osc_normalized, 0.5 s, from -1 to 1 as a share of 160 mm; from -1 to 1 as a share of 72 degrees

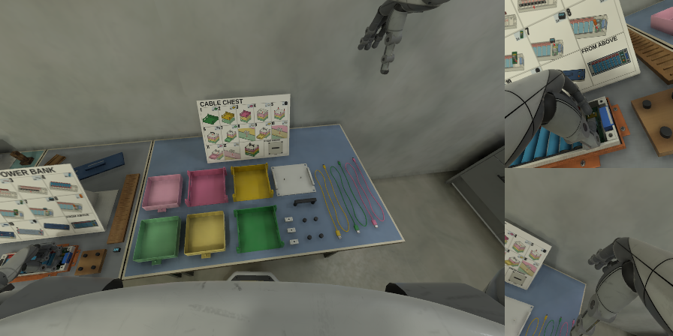R 630 -292 554, 0 0 -100, 100 0 0, 104, tips 9 -10 133, 25 112 135, 6 113 135, -11 113 131. L 240 713 22, 14 -22 -97, -96 -28 -8, 3, tips 17 -37 122, 19 -66 124, 7 -47 73, -11 -45 65. Base. Camera 125 2 785, 57 1 -82, 1 -100 0

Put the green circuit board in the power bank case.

[0.000, 0.003, 0.001, 0.000, 0.000, 0.000, -1.00, 0.000, 0.000, 0.000, 0.000, 0.000, 0.000, 0.000, 0.000, 0.000, 0.000, 0.000, 0.000, 0.001, -0.008, 0.095, 0.000, 0.000, 0.000, 0.77, -0.002, 0.014, -0.002, 0.000, 0.000, 0.000, -0.002, 0.001, 0.032, 0.000, 0.003, 0.028, 0.000, 0.000, 0.000]
